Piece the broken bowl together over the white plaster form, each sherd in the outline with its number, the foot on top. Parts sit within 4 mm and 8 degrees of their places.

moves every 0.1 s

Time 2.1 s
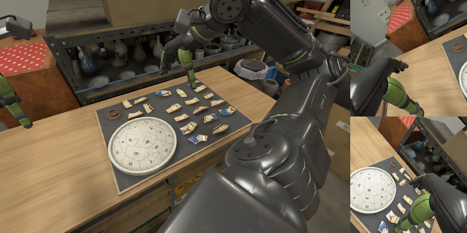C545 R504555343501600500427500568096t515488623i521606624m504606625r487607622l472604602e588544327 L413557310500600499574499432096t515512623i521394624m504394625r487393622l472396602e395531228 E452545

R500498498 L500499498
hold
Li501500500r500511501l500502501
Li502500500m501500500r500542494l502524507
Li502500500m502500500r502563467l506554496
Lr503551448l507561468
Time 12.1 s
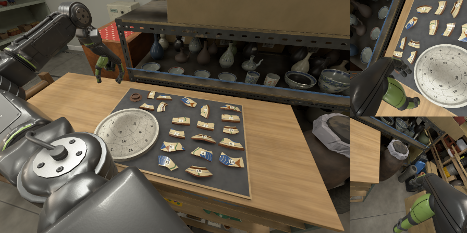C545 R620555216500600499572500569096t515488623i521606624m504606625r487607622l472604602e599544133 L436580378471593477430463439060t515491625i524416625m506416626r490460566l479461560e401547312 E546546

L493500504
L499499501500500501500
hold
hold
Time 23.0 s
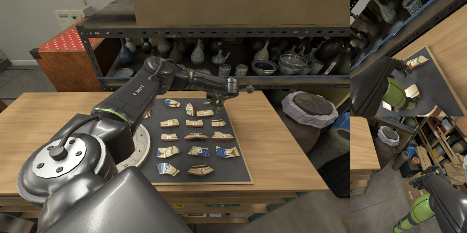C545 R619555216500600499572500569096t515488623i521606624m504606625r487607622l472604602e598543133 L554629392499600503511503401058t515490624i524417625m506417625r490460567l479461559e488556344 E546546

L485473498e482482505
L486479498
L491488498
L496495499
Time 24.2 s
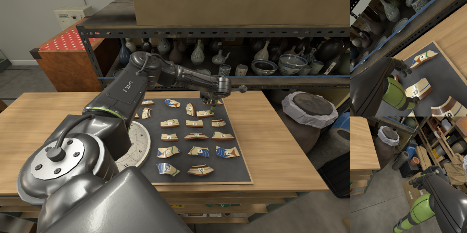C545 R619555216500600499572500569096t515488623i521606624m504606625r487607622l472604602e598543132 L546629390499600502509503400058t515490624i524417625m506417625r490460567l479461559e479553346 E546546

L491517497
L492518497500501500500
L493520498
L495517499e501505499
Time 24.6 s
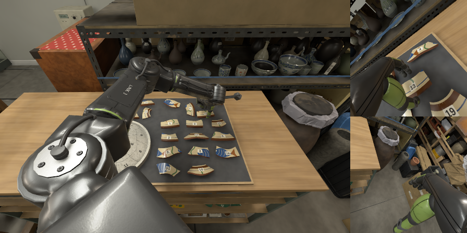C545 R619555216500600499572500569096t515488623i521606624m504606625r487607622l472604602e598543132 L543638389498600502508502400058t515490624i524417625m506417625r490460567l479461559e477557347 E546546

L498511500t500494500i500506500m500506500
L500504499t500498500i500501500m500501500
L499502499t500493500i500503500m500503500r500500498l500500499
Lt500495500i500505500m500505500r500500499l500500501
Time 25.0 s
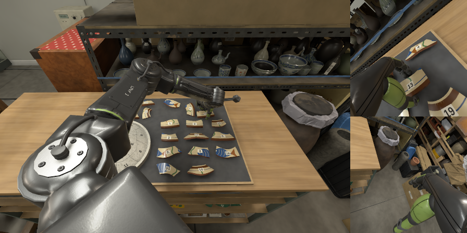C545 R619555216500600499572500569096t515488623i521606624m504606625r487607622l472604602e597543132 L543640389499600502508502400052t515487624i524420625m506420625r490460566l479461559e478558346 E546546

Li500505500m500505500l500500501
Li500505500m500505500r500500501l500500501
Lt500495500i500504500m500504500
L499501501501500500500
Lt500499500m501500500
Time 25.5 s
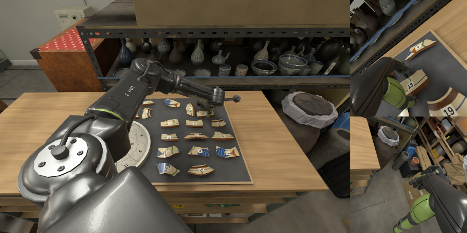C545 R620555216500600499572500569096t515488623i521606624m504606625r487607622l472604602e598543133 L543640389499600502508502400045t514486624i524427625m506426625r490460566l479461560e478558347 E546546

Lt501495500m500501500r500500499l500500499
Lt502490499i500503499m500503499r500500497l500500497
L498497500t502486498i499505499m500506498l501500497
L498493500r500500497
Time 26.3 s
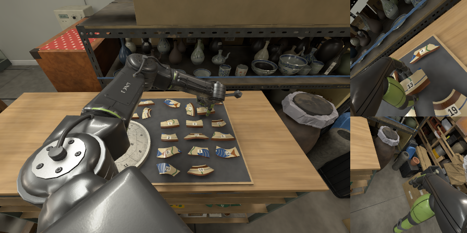C545 R619555216500600499572501569096t515488623i521606624m504606625r487607622l472604602e597543132 L542632389499600502506502400042t515484624i523427625m507427625r490460560l479460555e474554347 E546546

L474468491498511500500e459480501
L459468486497515500500t500488499r500499498l500499498e439480497
L449472483496517499500e428487491
L445478480495518498500e425495483
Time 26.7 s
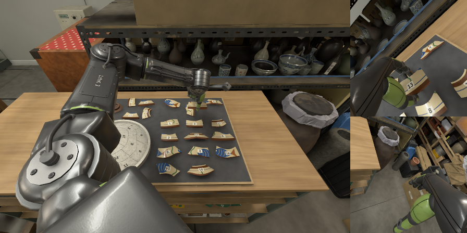C545 R619555216500600499572500569096t515488623i521606624m504606625r487607622l472604602e598543132 L527619383499600498486498401042t515484624i523427625m507427625r491459558l479459552e451547346 E546546

L443482479496519497500i500506499m500506499r499499498l500499499
L443485479497518497500
L443488479497518497500
L442490479498518496500r500498499l500500499
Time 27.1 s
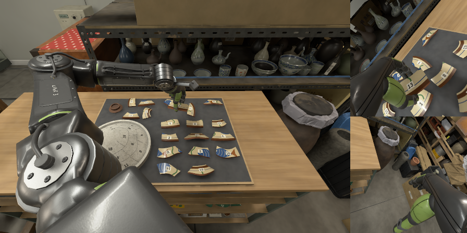C545 R620555216500600499572500569096t515488623i521606624m504606625r487607622l472604602e598543132 L504613374503600493460495408042t515484625i524427625m507427625r490458556l478458551e420550332 E546546

L442492479499518495500e441521442
L442494478499518495500
L442496477500518494500
L441496478502517494500e468518435
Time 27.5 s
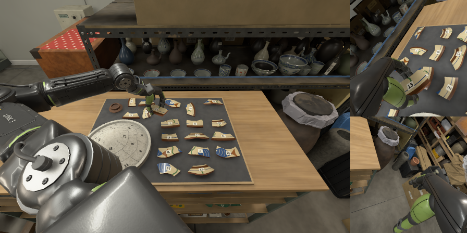C545 R620555216500600499572500569096t515488623i521606624m504606625r487607622l472604602e599543133 L479610365510599491438499422042t515484625i524427625m507427625r490457556l478458551e398558306 E546546

L441498478503517494500e477520437
L442499478503517494500e486522443
L443500478504517494500e493523449
L442502478504518493500e498523456
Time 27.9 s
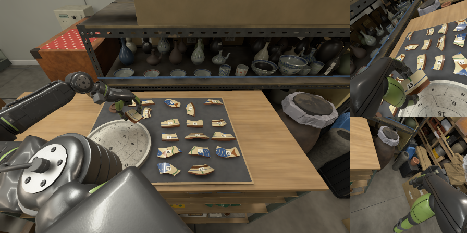C545 R620555216500600499572500569096t515488623i521606624m504606625r487607622l472604602e599544133 L455609356518598494421510439042t515484625i524427625m507427625r490457556l478458551e391567281 E546546

L442505478505518493500e502521466
L443506479506517494500e504518475
L443508478506516495500e504514483
L444511478506516495500
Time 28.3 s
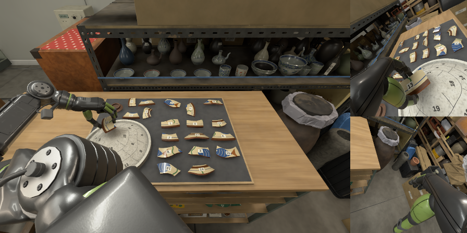C545 R620555216500600500572500569096t515488623i521606624m504606625r487607622l472604602e599543133 L430611347527596498411524461042t515484625i524428625m507427625r490457556l478458551e392576268 E546546

L445516479506517495500
L447520479507517495500e500500506
L457525483507517496500e496489513
L468528487506516497500e496488519
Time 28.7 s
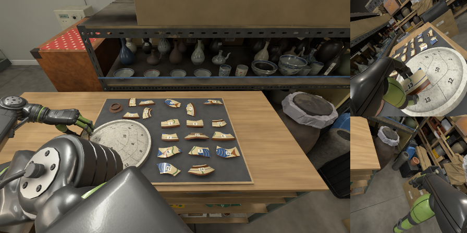C545 R620555216500600500572500569096t515488623i521606624m504606625r487607622l472604602e599544133 L409620339535594502407535486042t515484625i524428625m507427625r490457556l478458551e392576269 E546546

L482524493505513498500e498492519
L494517498503508499500e499494514
L500509499501504500500e499496507
hold
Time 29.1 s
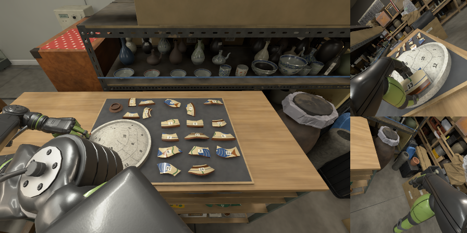C545 R620555216500600499572500569096t515488623i521606624m504606625r487607622l472604602e599544133 L404628336538593502407538500042t515484625i524428625m507427625r490457556l478458551e392573275 E546546

hold
hold
hold
hold
L502499501
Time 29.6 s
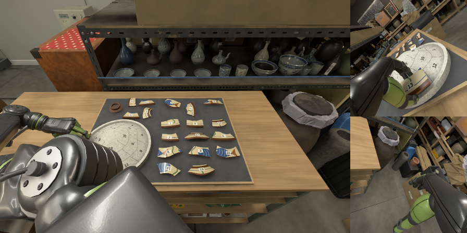C545 R620555216500600499572500569096t515488623i521606624m504606625r487607622l472604602e599544133 L404628336538593502407538500042t515484625i524428625m507427625r490457556l478458551e392573275 E546546

L503499501
hold
hold
hold
L504502501500500501500
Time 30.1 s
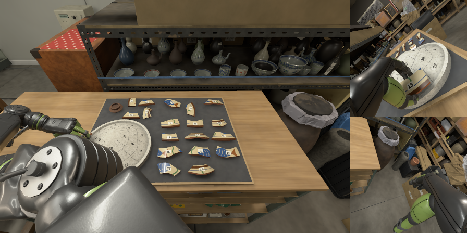C545 R620555216500600499572500569096t515488623i521606624m504606625r487607622l472604602e599544133 L405628337537593501407537500042t515484625i524428625m507427625r490457556l478458551e392573275 E546546

L507505501499499502500
L508506501499499502500t502487498
L507506501500499502500
L505504501
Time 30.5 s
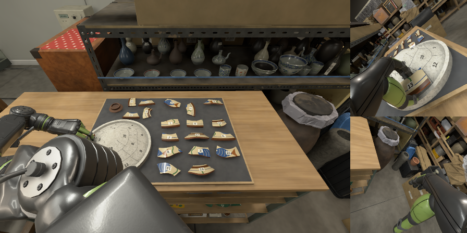C545 R620555216500600499572500569096t515488623i521606624m504606625r487607622l472604602e599544134 L407631337535594501406535499042t515484624i524428625m507427625r490457556l478458551e392574274 E546546

hold
L502501500499500501500
hold
hold
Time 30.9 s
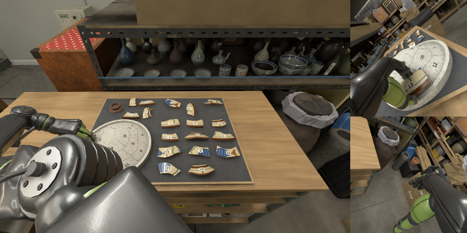C545 R620555216500600499572500569096t515488623i521606624m504606625r487607622l472604602e599544134 L408631337535594501406535499042t515484624i524428625m507427625r490457556l478458551e392574274 E546546

L500500500t500490499i499504500m499504499
L499499500t500497500i500501500m500501500
Lt500501500i500499500m500499500
L500497500t500503500i500497500m500497500
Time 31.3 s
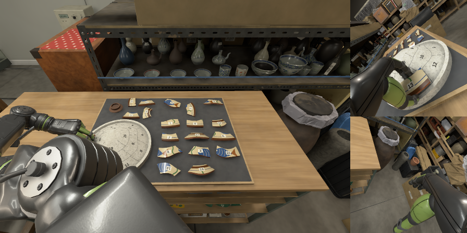C545 R620555216500600499572500569096t515488623i521606624m504606625r487607622l472604602e599544134 L407631337534594501406534499045t515486625i524426625m507426626r490457556l478458551e392574274 E546546

L499495500t500505500i500495500m500495500
L497493500t500506500i500492500m500492500r500502504l500501504
L494490500t500502500l500501503
L492487499r500502507l501502505
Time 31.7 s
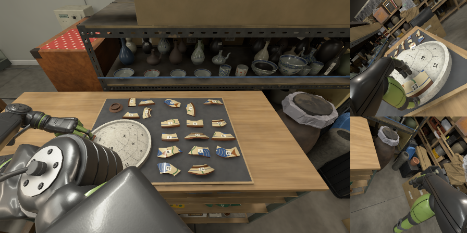C545 R620555216500600499572500569096t515488623i521606624m504606625r487607622l472604602e599544134 L405627337534594501406534499057t515490625i524419625m507418626r490459559l478460554e391573274 E546546

L491485499t500498500r500500504l500500503
L492486500r500500504l500499503
L496491500r500500502l500500502
Lr500500502
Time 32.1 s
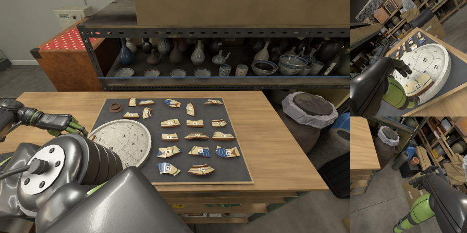C545 R620555216500600499572500569096t515488623i521606624m504606625r487607622l472604602e599544134 L402623337534594501406534499056t515489625i524418625m507417626r490459564l478460557e391570274 E546546

Lr500500502
Ll501500501
L501498500500501500500t500495500i500504500m500505500r500501501l501501502
L503493500501504501500t500496500i500502500m500502500l501501501
L507487501503507503500t500496500i500504500m500504500
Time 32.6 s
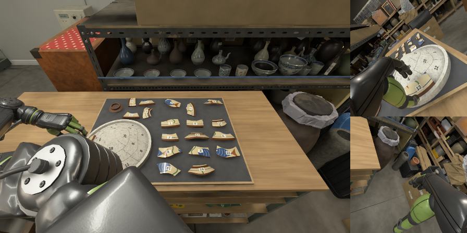C545 R620555216500600499572500569096t515488623i521606624m504606625r487607622l472604602e599544134 L403621337533594500406533503050t515485625i524420625m507420626r490460566l479461559e391570275 E546546

L519482503506514505500t500497500
L532478505508520507500t500493499i500504500m500505499r500500498l500499499
L546480507508523509500t500498500i500501500m500502500r499500500l500500501
L555485508508523510500t499502500m500499500r500500501l500500501
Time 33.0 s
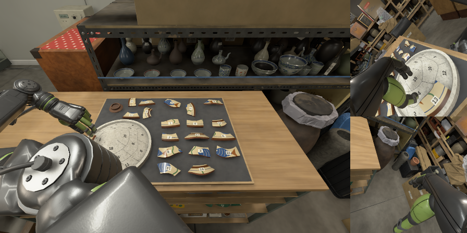C545 R620555216500600499572500569096t515488623i521606624m504606625r487607622l472604602e599544134 L418614339523597503408521534042t516481624i524423625m507424625r490460565l479461559e390565276 E546546

L559490508508523509500i500499500m500498500
L560493508507523509500
L560496509506523509500
L560499509505524509500
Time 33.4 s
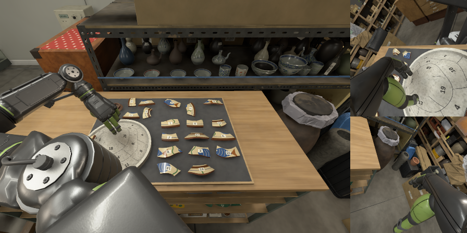C545 R620555216500600499572500569096t515488623i521606624m504606625r487607622l472604602e599544133 L442611342511599507424504565047t515484624i524423625m507422625r490460566l479461560e391561288 E546546

L560501509504524508500
L560503509502524508500
L560504510501525507500
L560506509500526506500
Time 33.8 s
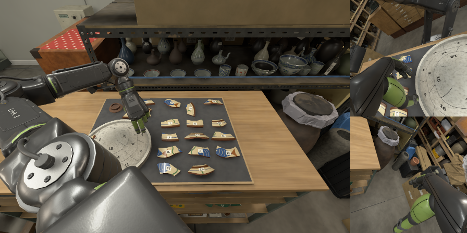C545 R620555216500600499572500569096t515488623i521606624m504606625r487607622l472604602e599544133 L468613346502600507453494588047t515484624i524423625m507422625r490460566l479461560e402555313 E546546

L559508509499526504500
L556511509498525503500
L550513508497525501500
L542514506496525500500e557493534
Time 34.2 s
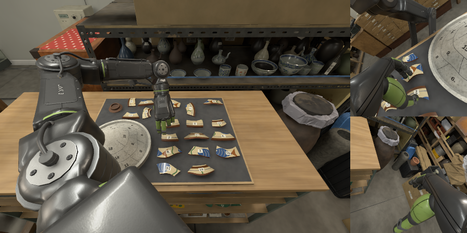C545 R620555216500600499572500569096t515488623i521606624m504606625r487607622l472604602e599544133 L490619349500600503489497599047t515484624i524423625m507422625r490460566l479461560e426550336 E546546

L529511504497519499500e543496521
L517508502499512499500e526499511
Re500500500 L506504500500505499500
hold
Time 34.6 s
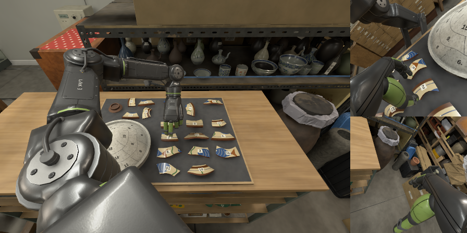C545 R620555216500600499572500569096t515488623i521606624m504606625r487607622l472604602e598544133 L496622350501600501505499600047t515484624i524423625m507422625r490460566l479461560e439549343 E546546

hold
hold
L499500500500500500500
hold
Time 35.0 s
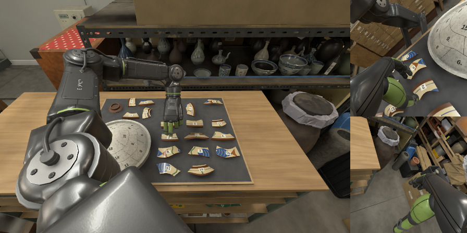C545 R620555216500600499572500569096t515488623i521606624m504606625r487607622l472604602e598543133 L496622350501600501505499600047t515484624i524423625m507422625r490460566l479461560e439549343 E546546

L499503499
L499510498
L498519498
L498526499500501499500
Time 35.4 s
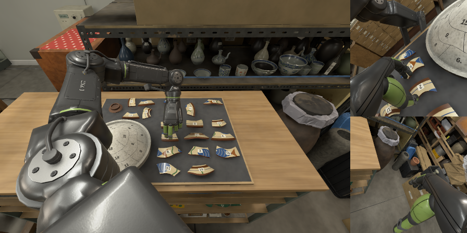C545 R620555216500600499572500569096t515488623i521606624m504606625r487607622l472604602e598543133 L496628349501600501505499600047t515484624i524423625m507422625r490460566l479461560e440550343 E546546

L497528499
L498525499
L499519499
L500513499
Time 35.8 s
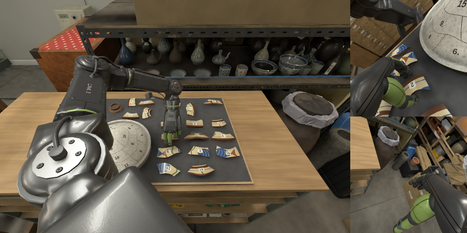C545 R620555216500600499572500569096t515488623i521606624m504606625r487607622l472604602e598543133 L495638349502600501506499600047t515484624i524423625m507422625r490460566l479461560e442554344 E546546

L500507499t500488500i500511500m500512500
L500503499t501495500i500502500m500502500r500500499
Lt501491498i499505499m500503499r500500497l500500498
Lt501488497i499509498m499504498l501500497
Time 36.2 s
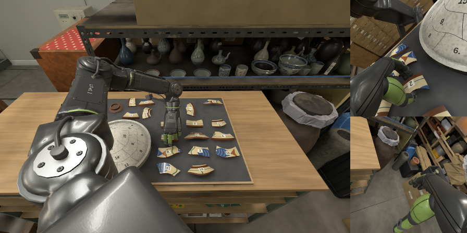C545 R620555216500600499572500569096t515488623i521606624m504606625r487607622l472604602e598543133 L495640349502600500506500600035t515476624i524425625m507427625r490460565l479461559e443555344 E546546

L499502502r500500497
Lt500492499i499509499r500500497l501499497
Lm500506499r500500497
Lr500500497l500500498
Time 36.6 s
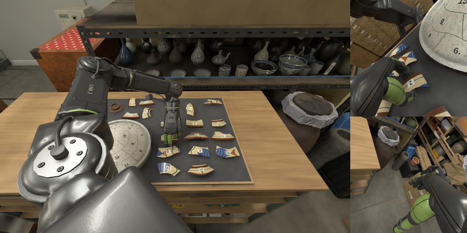C545 R620555216500600499572500569096t515488623i521606624m504606625r487607622l472604602e598543133 L495640349501600500506500600031t516473624i524426625m506428625r490460561l479460555e443555344 E546546

L500502502r500500497l500500498
L500500502l500500498
L500496502r500499497l500499498
L500490502e498493500
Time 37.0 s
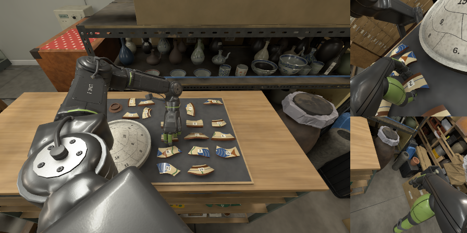C545 R620555216500600499572500569096t515488623i521606624m504606625r487607622l472604602e598543133 L495639349502600501506499600031t515475624i524429625m506429625r490460558l479460553e443555344 E546546

L499482500t500490498l500499498
L498480499501498500500r499499499
L498481499501493500500
L495481499501485500500
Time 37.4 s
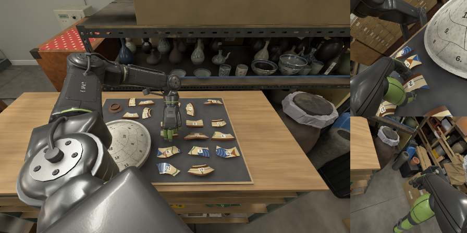C545 R620555216500600499572500569096t515488623i521606624m504606625r487607622l472604602e598543133 L495631349502600502498498600031t515475624i524429625m506429625r490459557l478459551e439552343 E546546

L489479500502476501500r500498499l500499500
L484478501503469501500
L480479502503467501500
L477482502503467501500
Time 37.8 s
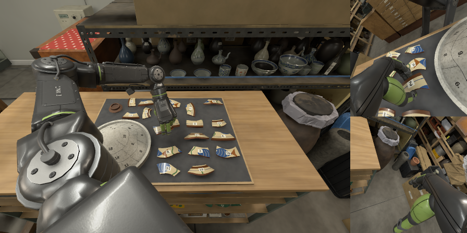C545 R620555216500600499572500569096t515488623i521606624m504606625r487607622l472604602e598543133 L488622350498600506455494589031t515475624i524429625m506429625r490457556l478458551e424551335 E546546

L476484502503467502500
L475487502503467502500
L475488503502468502500
L474489503501467503500e472509466
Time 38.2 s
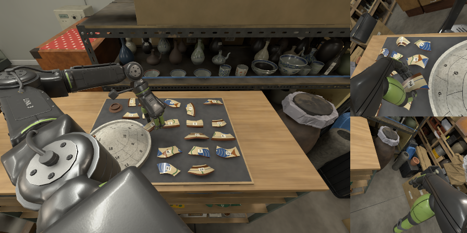C545 R620555216500600499572500569096t515488623i521606624m504606625r487607622l472604602e598543133 L477617352492599507419489557031t515475624i524429625m506429625r490457556l478458551e408552321 E546546

L474491503501467503500
L474492503501467503500
L473493504501467504500
L474494504501467504500
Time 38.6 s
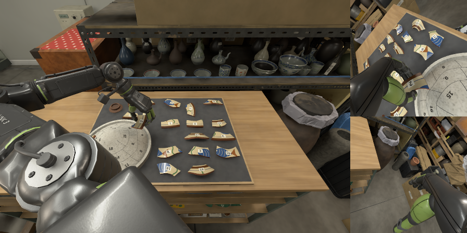C545 R620555216500600499572500569096t515488623i521606624m504606625r487607622l472604602e598543133 L465614353484599503402484511031t515475624i524429625m506429625r490457556l478458551e398555307 E546546

L473495504500467503500e487504472
L473495504499467503500
L473496505499467503500
L472497505499468504500
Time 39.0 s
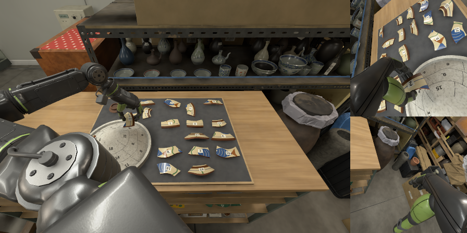C545 R620555216500600499572500569096t515488623i521606624m504606625r487607622l472604602e598543133 L453612355480598493409479464031t515475624i524429625m506429625r490457556l478458551e393556296 E546546

L472498504498468503500e494498481
L473498504498467503500e495500483
L472499505498467503500
L472500505498467502500
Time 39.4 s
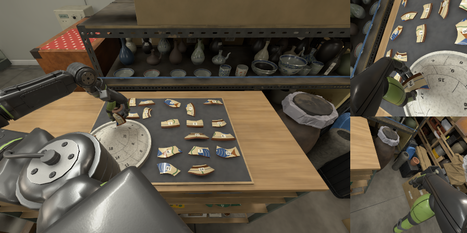C545 R620555216500600499572500569096t515488623i521606624m504606625r487607622l472604602e598543133 L441612356483597481437474427031t515475624i524429625m506429625r490457556l478458551e390555288 E546546

L472501505497466502500
L472502504497467502500e498498492
L472503504497468501500e499500493
L472504504497468501500e499499495
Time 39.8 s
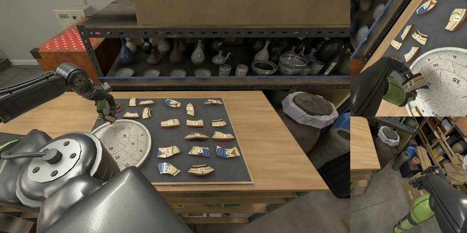C545 R620555216500600499572500569096t515488623i521606624m504606625r487607622l472604602e599543133 L429613358493595470480470407031t515475624i524429625m506429625r490457556l478458551e389553284 E546546

L471505504496467501500e499498497
L472507503497467500500e500499498
L473509502497467499500e500500498
L475512502497467499500e500501500
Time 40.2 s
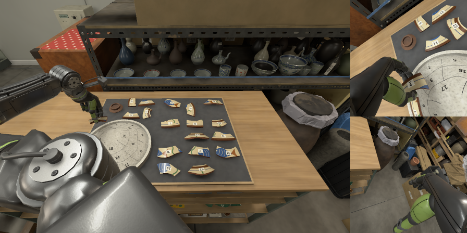C545 R620555216500600499572500569096t515488623i521606624m504606625r487607622l472604602e599543133 L417617359510594466526465410031t515475624i524429625m506429625r490457556l478458551e389553283 E546546

L477516502497467499500e501502503
L482519501497468499500e501503504
Re501502501 L488520499497467498500e501504505
L495516498498472498500e501504504
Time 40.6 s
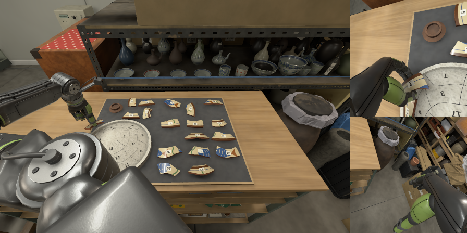C545 R620555216500600499572500569096t515488623i521606624m504606625r487607622l472604602e599543133 L410625359528592471563460434031t515475624i524429625m506429625r490457556l478458551e390554284 E546546

L499511499499481499500
L501505500499490500500
L501501500500496500500
hold
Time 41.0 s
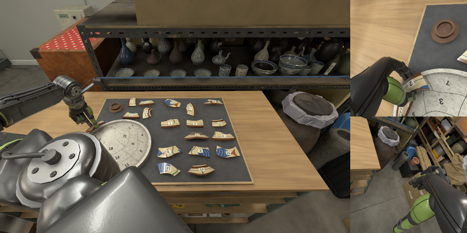C545 R620555216500600499572500569096t515488623i521606624m504606625r487607622l472604602e599543133 L410627359532591475572459444031t515475624i524429625m506429625r490457556l478458551e390555285 E546546

L501499500
hold
L502501499500499500500
L503505497500498500500
L504508496501497500500
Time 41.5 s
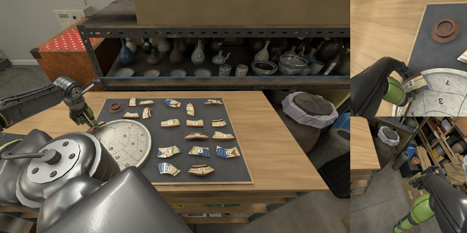C545 R620555216500600499572500569096t515488623i521606624m504606625r487607622l472604602e599543133 L411629358533591475572459444031t515475624i524429625m506429625r490457556l478458551e390555285 E546546

L504508497501497500500
L503506498501497500500
L502503499t502490498i500505500
L502501499500499500500
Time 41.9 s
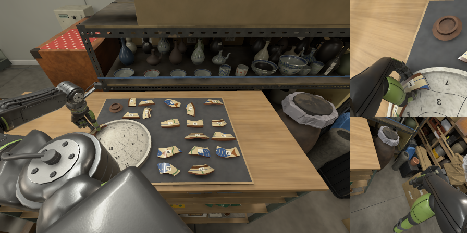C545 R620555216500600499572500569096t515488623i521606624m504606625r487607622l472604602e599543133 L411632357534591478574460447031t515475624i524429625m506429625r490457556l478458551e390555284 E546546

hold
L501500500
hold
hold
Lt501492498i499503499m500503499
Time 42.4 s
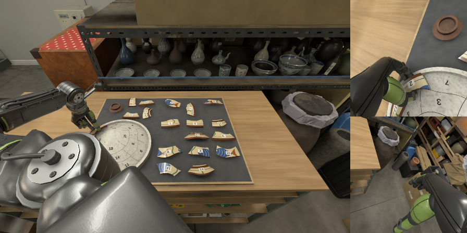C545 R620555216500600499572500569096t515488623i521606624m504606625r487607622l472604602e599543133 L412632357534591478574460447031t515475624i524429626m506429625r490457556l478458551e390555284 E546546

Lt500498500i500501500m500501500
Lt500501500i500499500m500499500
Lt500503500i500496500m500496500
Lt500505500i500493500m500494500
